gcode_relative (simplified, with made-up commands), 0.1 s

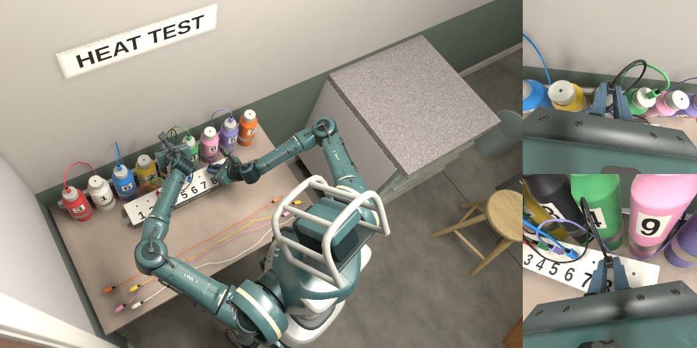R 544 -104 88, 72 18 -67, 24 -97 -1, 13. L 661 6 233, 69 -28 -67, -36 -93 0, 13. Base. Camera 47 435 1545, 21 -41 -89, -71 -69 15

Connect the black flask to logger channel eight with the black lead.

T1 G91 G1 X-0.2 Y0.1 Z-3.8 A0.0 B0.0 C0.0 S0.0
T2 G91 G1 X0.1 Y0.1 Z-3.7 A0.0 B0.0 C0.0 S0.0
